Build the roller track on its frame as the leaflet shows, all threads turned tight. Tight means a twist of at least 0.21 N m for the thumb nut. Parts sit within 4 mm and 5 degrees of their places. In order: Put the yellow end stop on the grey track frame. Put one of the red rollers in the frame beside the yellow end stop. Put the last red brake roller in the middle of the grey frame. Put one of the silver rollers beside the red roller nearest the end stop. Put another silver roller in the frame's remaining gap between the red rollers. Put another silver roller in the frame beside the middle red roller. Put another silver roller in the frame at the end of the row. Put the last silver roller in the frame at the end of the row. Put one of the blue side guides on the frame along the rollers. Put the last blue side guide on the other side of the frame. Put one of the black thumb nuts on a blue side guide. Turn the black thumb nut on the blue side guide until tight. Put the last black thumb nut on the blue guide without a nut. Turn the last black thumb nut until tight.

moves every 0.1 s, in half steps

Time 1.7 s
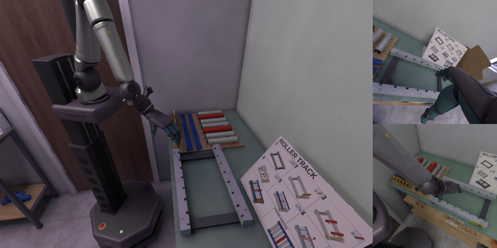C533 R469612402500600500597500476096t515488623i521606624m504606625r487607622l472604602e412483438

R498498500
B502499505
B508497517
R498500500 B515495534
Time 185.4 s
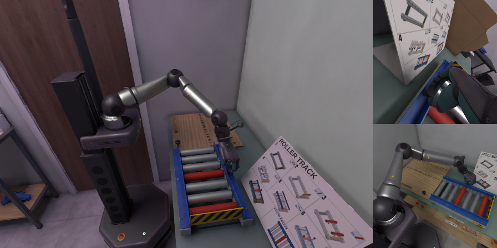C533 R541657399499600501525501403022t513526624i523565626m506560624r490543556l478542551e476581489

R509498508498634499500t509522493i498486495m500494497e535612455
R508498506498624499500t507516496i498490497m500496498
R507498504498552499500t503505499i499496499m500498499
R509498502498468499500t501498500i500501500m501500500
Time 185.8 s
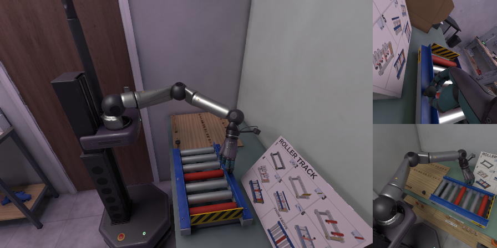C533 R541657400500600500462500408023t511526624i524566626m505561624r490543556l478542551e481595482

R507496502499402498500t502496500i500502500m500502500e468454561
R507496502499376498500t502495500i500504500m500504500
R502496501498376499500t502494501i500507500m501508500r500500503l501498503
R498496501498386499500t502498501i500505500m501508500r500499504l500499503
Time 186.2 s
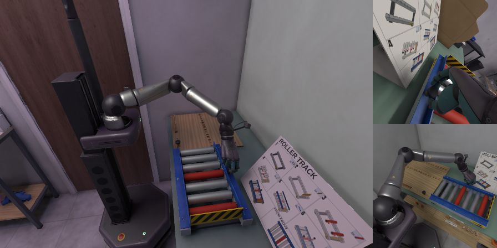C533 R543657400500600502520502402034t513521624i524571626m505569625r490542557l478541552e477583489

R495498497498398499500i500502500m502507500r500498507l501498506
R493498498498410499500m501502500r500499504l500499504
R495498497498418499500t501501500m500499500r500500503l500500503e477342346
R498498499498422499500r500500502l500500502
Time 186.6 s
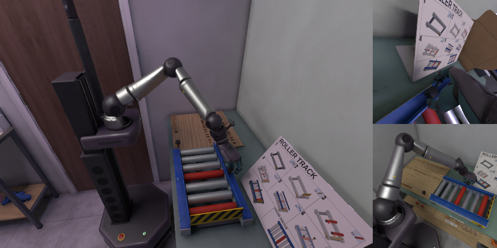C533 R542657400499600501568501426038t514521625i524573626m507574625r490541563l478540557e474556473

R498496501499424498500
R501492502499424498500r500500502
R502488501499424498500r500500502l501500501e441446296
R502488501499422498500e449476329
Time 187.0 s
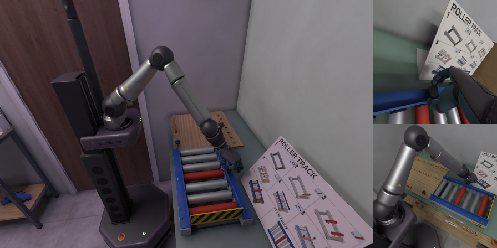C533 R542657400499600501592501461037t515521625i524573626m506573625r490541565l479539559e466540438

R502492501499408498500r500499501e460502355
R502496501501388498500e475524376
R502498501501372498500
R498500501504364499500
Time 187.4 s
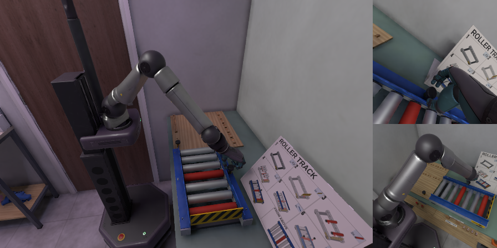C533 R543656400500600499598500518037t515521625i524573626m506573625r490540566l479540559e461541417

R496504501502360499500
R494506502502360501500i500494500m500497501
R492508502501360502500i500493500m500489501e552610464
R490506503501364504500i500493500m500493500e562622482
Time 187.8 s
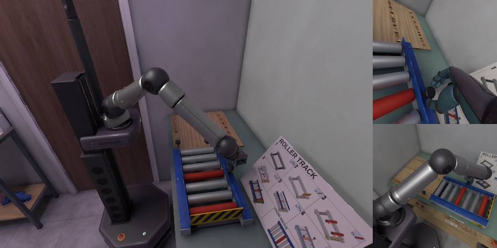C533 R544656400501600500557500582034t515520625i524568626m506569626r490540566l479540559e466555407

R490506501501396504500i500494499m500494499
R490504501501438504500t501510498i499494498m500497498r500500499
Rt502525494i498488496m500490496r500500497l500500498
Rt504537486i497480493m499485493
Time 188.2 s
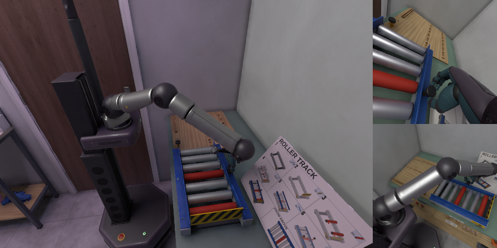C533 R543657400500600500514500599024t515525624i524566626m506563624r490540565l479540559e472567407

Rt505541482i497476491m499482491r500500497l500500497
Ri497475490m499481490r500500497
R494500502498518501500t505536484i497476491m499482491r500500497l501500498
R494500502498558501500t506533486i496478492m499483492r500500497l501501498
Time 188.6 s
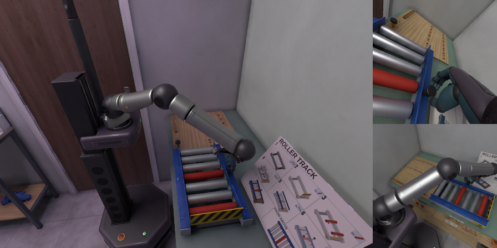C533 R543657400500600500515499599021t513527624i526565625m505562624r491540561l479540556e472567406

R494500502501598502500t506529489i496482494m500486494r500500497l500501498
R494500502501624502500t507524492i496484495m501491496l500500498
R494500502501636502500t506521494i496485496m501492497r499501498l500500498e454400534
R492500502501640502500t505519495i496486496m501493498l500501498
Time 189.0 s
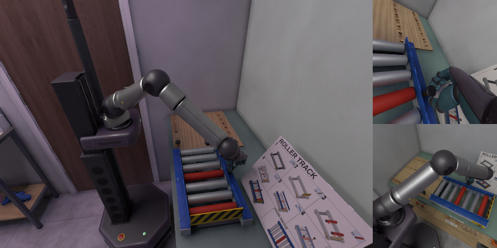C533 R544657400500600500561500579022t514526624i526565626m505560624r491540559l479540553e464552408

R493500504501642502500t505517495i496487496m500495498r500501498
R491502505501642502500t505516496i497489497m500497499r500501499l500501499
R491502505500634500500t506516496r500501499
R491502507500616500500t506519495i498488496m500497498r500502499
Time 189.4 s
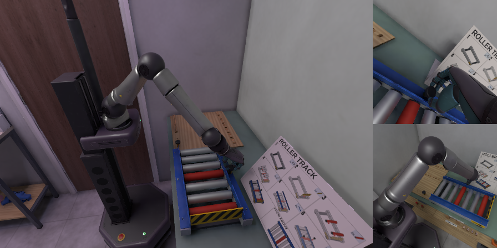C533 R543657399500600500599500513023t513524624i524564626m505560624r490541557l478542551e461541418

R491502507500598500500t507523494i498487496m500495498
R494504508500588500500t507524493i498485495m500493497e555516690
R494502508500584500500t507526492i498484495m500492497e560548724
R496502509498582501500e558586739
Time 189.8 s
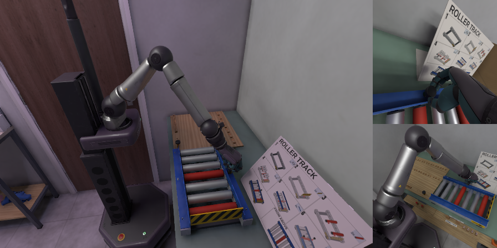C533 R542657399500600501588501452022t513525624i524565626m505560624r490543556l478542551e468541444

R498500509498580501500i497484494e547624736
R500500508498582501500t507524492
R502498508498590499500
R503498510498596499500
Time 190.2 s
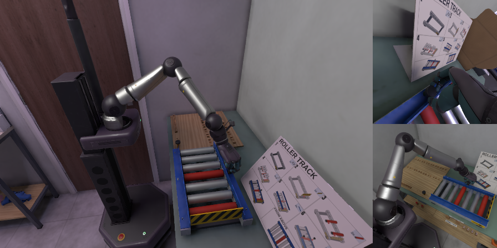C533 R542657399499600502557502418022t513525624i524565625m505560624r490543556l478542551e475562479

R505498509498608499500t508525492i497483495
R505498509498622499500
R507498509498632499500e530630481
R506500507496638499500t509523493i497484495m501493497e541594432
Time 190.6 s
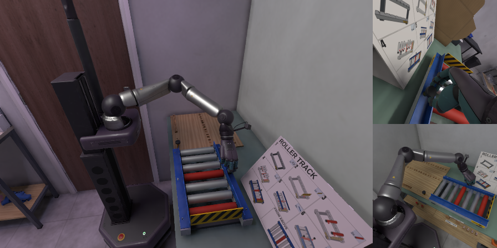C533 R541657400500600501496501400022t512526624i524565626m505561625r490543556l478542551e478588488

R506500505496586499500t505511498i499492498m501496499e530554446
R507500502498500499500t500499500i501500500m500499500
R507498502499424498500t501497500i500502500m500502500
R507498502501382498500t501496500i500504500m500504500e465426558
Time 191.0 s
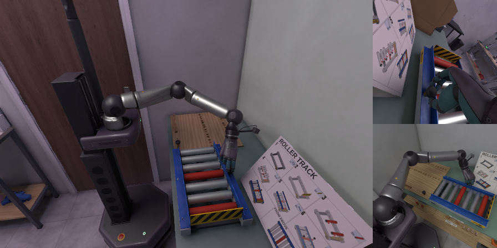C533 R542657400500600500477500403026t512524624i524567626m505563625r490543556l478542551e480592485

R503496503499374498500t502494500i499508499m500509499r500499502l500499501
R498496501498382499500t502497500m501508499r500499504l501497503
R495496497497392497500t502500501i500503500m502507500r500497505l500498505
R493498496497404497500m501502501r500499506l500499503
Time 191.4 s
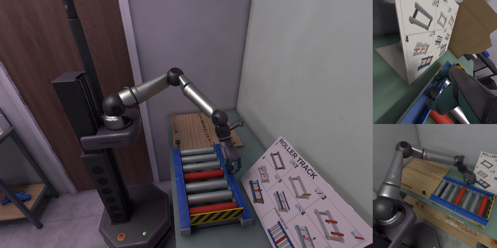C533 R543657400499600502544502410039t514520624i524574625m506574625r491541560l479539554e476571485

R495498497498414499500t501501500i500499500l500500502
R498496499498422499500m500498500r499501503l501500502e468354316
R498494501498424499500r500500502e457380294
R498494501499426498500r500500502l500500502
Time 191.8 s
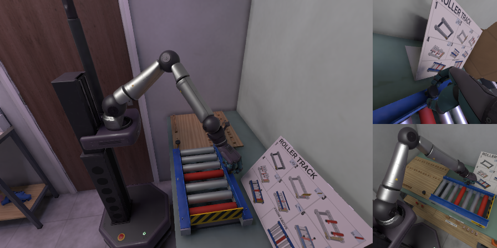C533 R542658400499600501580501440037t515521624i524573625m506573625r490541565l479539557e471546458

R501492502499426498500l500500502
R502490501499426498500
R504490501501416498500
R502494501501396498500e462520359
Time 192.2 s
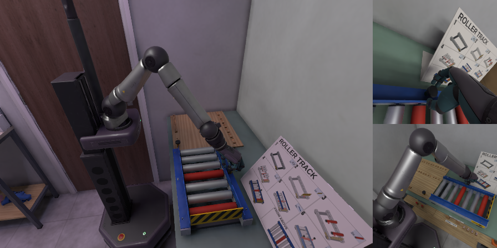C533 R543657400499600500598501478037t515521624i524573625m506573625r490541566l479539559e462539426

R500496500502378499500
R498498501502366499500
R496502501502362499500
R494506502502360499500
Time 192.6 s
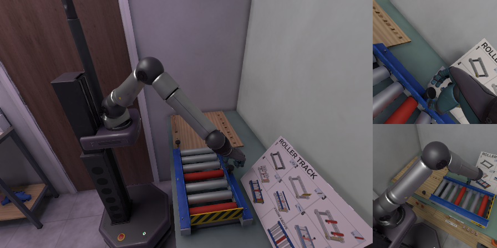C533 R544656400500600499588500548038t515520624i524573625m506573625r490541566l479539559e460546410

R492508502502360501500t500499500i500489500m500490500
R492508502501360502500t500509499i500495499m500496499r500500499
R490506501501382504500t502524494i499491497m500492496r500500497l500500498
R490506501501426504500t504540485i498484494m499485493l501500497
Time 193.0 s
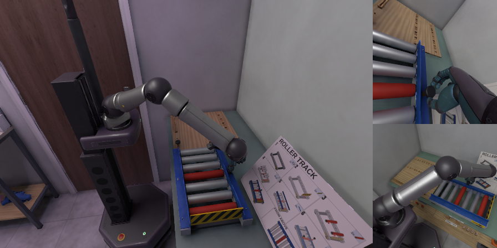C533 R544656400501600500530500595026t516525624i524567625m506566623r490541565l479539559e467562403

R492504502501484504500t504541482i497480493m499483493r500500497
R493502504501546504500t505538483i497477492r500500497l501501498
R493502504501594502500i497476492m500485494r500500497l500500498e463420511
R495502504501622502500t507538482i497477492r500500497l500500498
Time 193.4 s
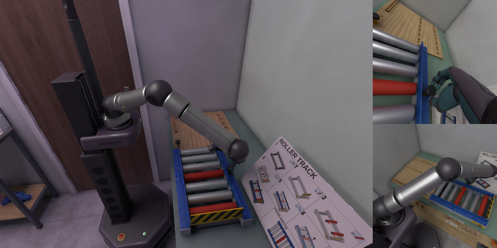C533 R543656400501600500540499592022t513528623i524566625m505562623r490541561l479540555e466560403

R495504504501634502500t508538483i497479492m500487494r500500497l500500498
R495504504501638502500t508535485i497481493m500488495l500501498
R493504504501640502500t508533486i497483494m500490495r500501498l500501498
R493504504501640502500t508531488i497485495m500491496l500501498
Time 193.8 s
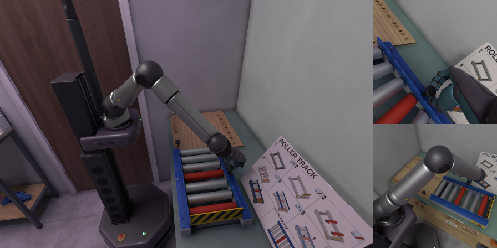C533 R543656399501600500588499548022t512527624i525565625m506562623r490541558l479540553e459545409

R493504506501632502500t509530489m499492497r499501498
R494504508500614500500t509529489i497486495l500501499
R496506507500596500500t509529490r499501499
R496506507500584500500t509528490m500493497r500502499e557516685
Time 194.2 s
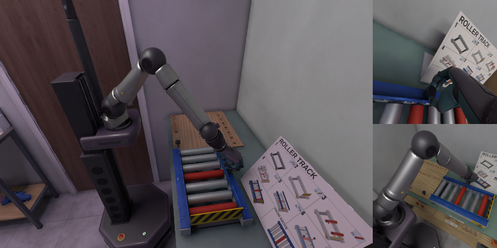C533 R542657399500600500596500473022t512527624i524566625m505562623r490542556l478542551e462539428

R498506507500580500500t509528490e564546715
R500504506500578500500e559578727
R502504506498578501500t509529489i497483495m500491497
R502502506498580501500t509531488i497482494m500490496
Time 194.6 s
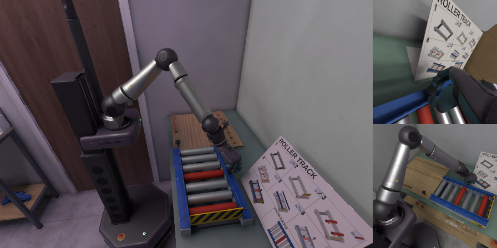C533 R542657399500600502575501434022t513527623i524566625m505562623r490543556l478542551e472548461

R504502507498588499500
R506500507498596499500
R506500507498610499500
R506502507498622501500
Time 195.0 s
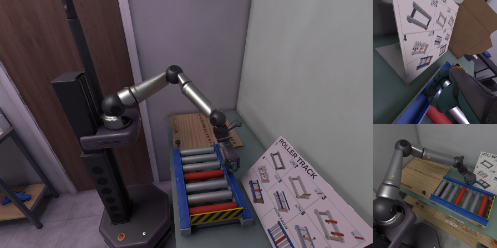C533 R541657400500600502532502405022t513527623i523566625m505562623r490543556l478542551e476575487

R508502506496632501500
R507502504496638501500t510529489i498483494m501491496
R505502503496586501500t505515496i499492498m501495498
R506502500496500499500t501500500i499500500m500499500e499512504
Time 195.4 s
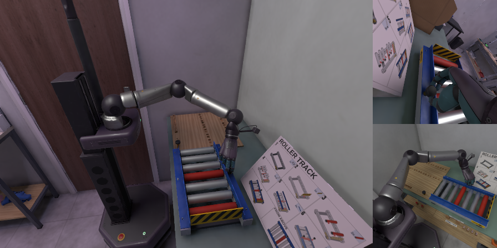C533 R542657400500600501463501407022t511528623i524566625m505563623r490543556l478542551e481592482

R506502498498424499500t501497500i500502500m500502500e473472551
R504498501499382498500t502496500i500504500m500504500
R501496502498374499500t503494500i500506500m500506500r500498502l500499502
R498494501498380499500t503495500i500504500m501506501r500499504l500499503
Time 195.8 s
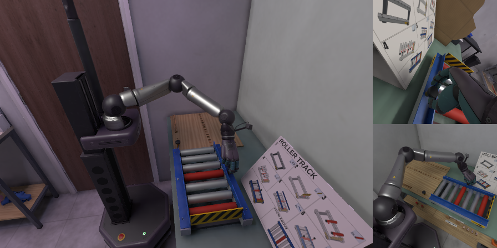C533 R543657400500600502513502401032t513522623i523571625m505568624r490543556l478541551e477582488

R494496500498390499500t502498501m502505502r500498507l501497504e480340431
R495498497498402499500m501502502l501499505
R495498497498412499500r500500503
R498498499498418499500r500500502l500500503
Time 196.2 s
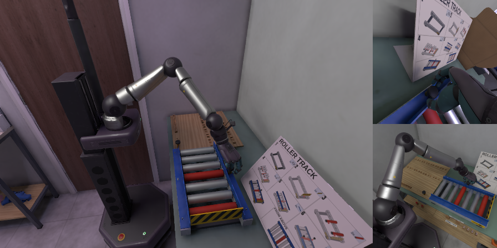C533 R542658400500600502566502425038t514520624i523573625m506573626r490541563l479539557e474556472

R498494501498420499500r500500502e451382279
R501492502498418499500l500500502e442416277
R502490501499418498500t500501500r500500501e440452292
R502490501499414498500r500499501e445482316
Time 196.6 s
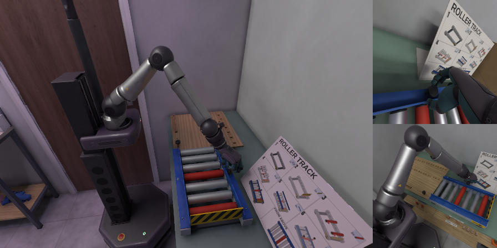C533 R542658400499600500592501461037t515521624i523573625m506572626r490541565l478539559e466540437

R504492501501400498500e454508340
R502494501501382498500e470530367
R502498501501368498500
R498500501502362499500
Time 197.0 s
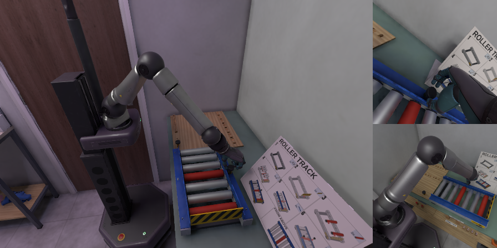C533 R543656400500600499598500522037t515521624i523573625m506572626r490540566l478539560e460542415

R496504501502360499500
R494506500502360501500t500501500i500497501m501494500e544600452
R492508500502360501500
R490506503501368504500i500496500m500494499
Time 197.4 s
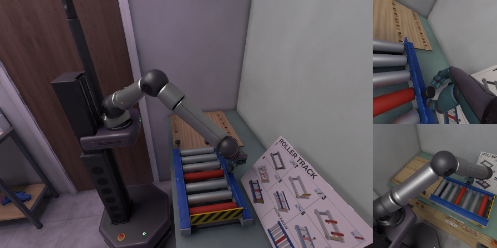C533 R544656400501600500553500585034t515521625i523571626m507568626r490540566l478539560e465556405

R490506503501404504500i500494500m500494500
R490504501i500494500m500494500
Ri500495500m500495500
Rt500505499i500497499m500498499
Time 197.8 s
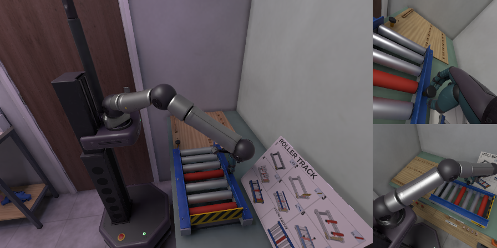C533 R543657400500600500515500599029t515521625i523567626m506563626r490540566l478539560e470567404

Rt501519496i499491497m499492496r500500498l501500498
Rt503533489i498483494m499485492r500500497
R496500499501522502500t505542482i497477491m499479489r500500497l501500497
R496500501501562502500t505540482r500500497
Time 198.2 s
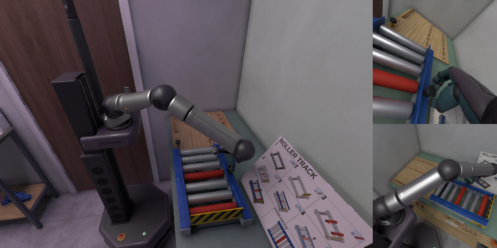C533 R543657400500600501516499599023t514526624i524565625m506562625r490540563l479539557e470567404

R496500501500600500500t506541481i496476490m499477488r500500497l500500498
R494500500500622500500i496476491r500500497l500500498e452396520
R494500500501632502500r500500497l500501498
R494500502501634502500m501480489r500501497l501501498
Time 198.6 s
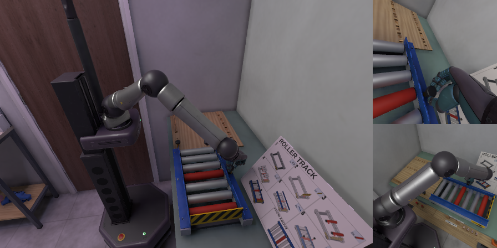C533 R543657400500600501569499572021t514526624i524565626m504560625r490540560l479540554e463552406

R494500502501634502500
R493500504498634501500t507542480i496476490m502483491r500501498l500501498
R493500504498628501500
R493502506498618501500
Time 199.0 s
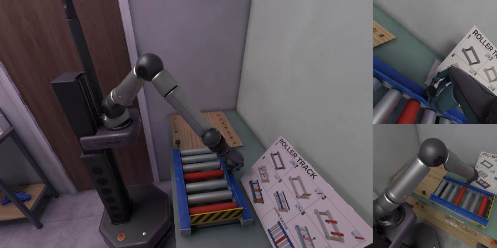C533 R543657399500600500600500505019t514526624i525565626m502556624r491541557l479541552e460541416

R494502508500606500500i495475489m503485492r499501499l500501499
R496502507500594500500e562518707
R498502509500586500500e564552731
R502502508500582500500t503540481i499472488r500502499e558588737
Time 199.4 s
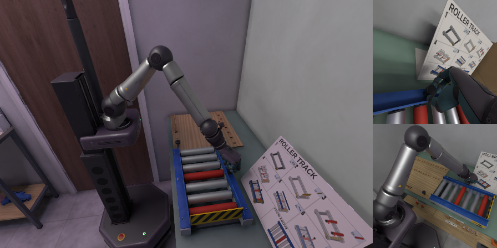C533 R542657399500600501590501456019t518527624i520567626m502556623r490542556l478542551e468541445

R504500507500580500500e547624734
R504498507498584499500t500540481i503472489m503487493
R507496509498590499500
R509496510498596499500t498540481m502488494
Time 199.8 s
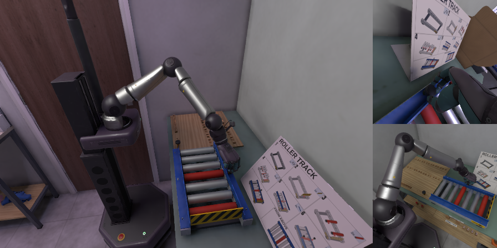C533 R541657399500600501554501416018t514528623i526566625m504555623r490543556l478542551e475563479

R509496510498600499500
R507498510498600499500t509539482i493476490m501485492
R505498509498602499500
R504496507498566501500t510521494i494487496m503490496
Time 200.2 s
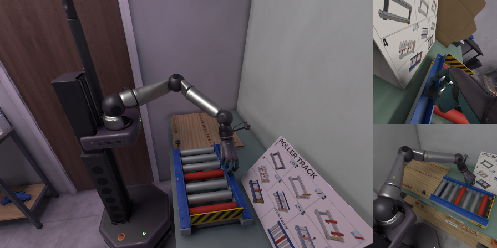C533 R542658400501600501501501400009t502534621i530561625m501556624r490543556l478542551e478586488

R506496505498494501500t504497501i498500500m502499500e501504502
R507494502500428500500t504493501i499503500m501503500e482440516
R507494502500394500500t503492501i499504500m500504500
R505496503500388500500t505490501i500508499m500511500r500499502l500499501
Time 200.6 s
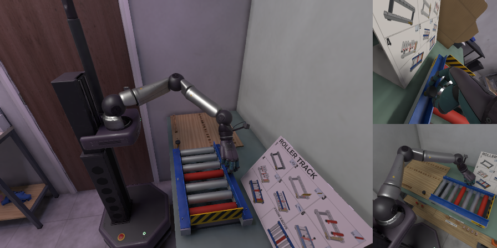C533 R542657400500600501519501402021t503527622i529565625m502562625r490543556l478542551e476581489

R501496502498396501500t509490502i497509500m502512500r500498504l500498503
R496498501498408499500t508495502i497505500m503512499r500497505l501498506
R496498499498416499500t506500501i496502500m504505500r500499506l500499504
R498496499499420498500t503502501m503500501e462364295
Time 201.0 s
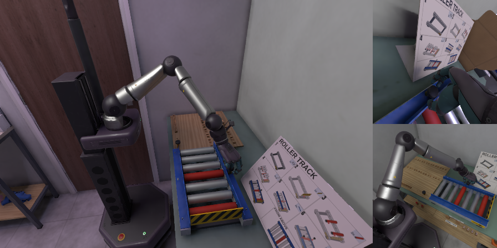C533 R542658400499600501568501427040t513519624i526573625m505575625r490540561l478540556e474554470

R500494500499420498500m501498501r500501503l500500502
R502492501499420498500t501501500r500500502e441428280
R502490499499420498500i499499501m500499500r500500502e441462301
R502492501499410498500l501500501e445492324
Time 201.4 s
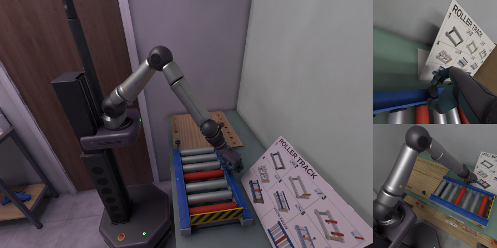C533 R542658400499600500593501464037t515521624i524573625m506573625r490541565l478540558e465539435

R502494501501390498500r500499501e458516346
R502498501501370498500t500504501i500494500m500495500l501499501
R502500499503358497500i500494500l500499501
R496502499502376499500t500499500i500493500m500495500
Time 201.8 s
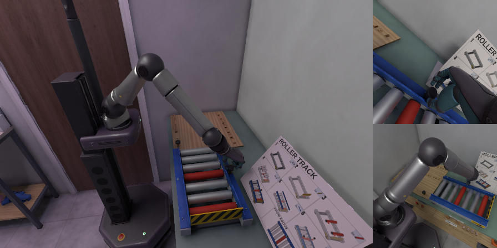C533 R543657400500600499595500530032t515521625i524568626m506569626r490540566l479539559e460543413

R493504498502422499500t500500499i500494500m500495500
R494504500502476501500i500493500m500495500
R492504500502528501500i500498500m500494500
R494502502501564502500i499498499m500494500
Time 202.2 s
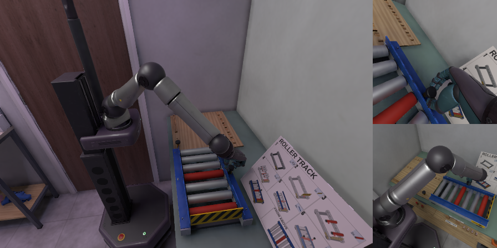C533 R543657400500600500584499554028t515521624i524564627m506563626r490540566l479539560e461547408

R494502500501584502500t500506499i499493498m500497499
R494502500501594502500t502523494i498484495m500490494r500501498l500501498
R491502498500596500500t504538486i497478492m499482490r500500497l501500497
R492502500498596501500t506543482i495476490m499479489r500500497l501501497
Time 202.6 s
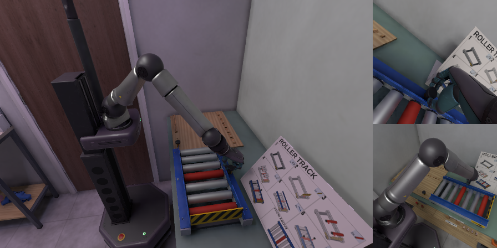C533 R543657400500600501600500508024t514523624i525561626m506562625r490540564l479539558e459541415

R492502500498592501500r500500497l501501498
R492504500499588502500t507543481i497474489m497478488r500500497l500500498
R490504501500584500500r500500497l500500498e562528709
R492504500500582500500r500500497l500500498e562562730
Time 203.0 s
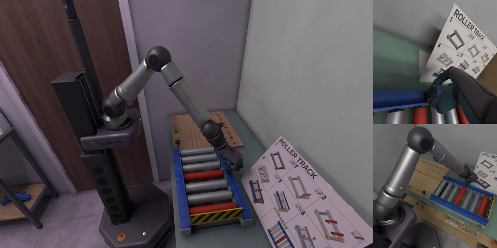C533 R543657400500600501591500459024t514524624i519563626m508562625r490540561l479540555e466540439

R492504500498582501500e556602738
R492502502498582501500r500501497l500501498e545642737
R495500504498584501500e532672713
R495498506498590501500
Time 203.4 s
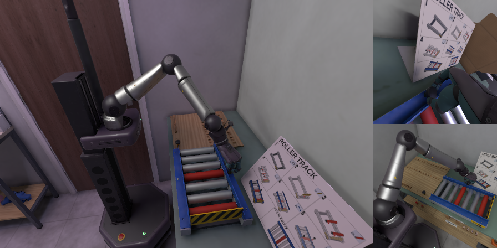C533 R543657399501600502568501426024t516524624i519563626m508562625r490541558l479541553e474558474

R498498507496594501500r499501499l500501499
R498498507496596501500
R498500507498598501500
R498500507498598501500t504543481r500502499l500500499
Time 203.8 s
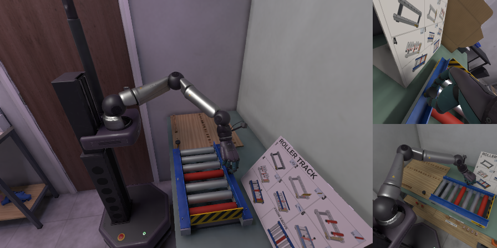C533 R542657399501600501522501402024t515524624i519563626m507562625r490542556l478542551e477584489

R500500506498572501500t502527491i502481493m498486494r500501500
R500500506498504501500t501505499i501497499m500497499r500499500l500500501
R500498506500438500500t501498500i499502500m500502500l500500501e485456519
R502498506500400500500t501496500i497504500m501504500
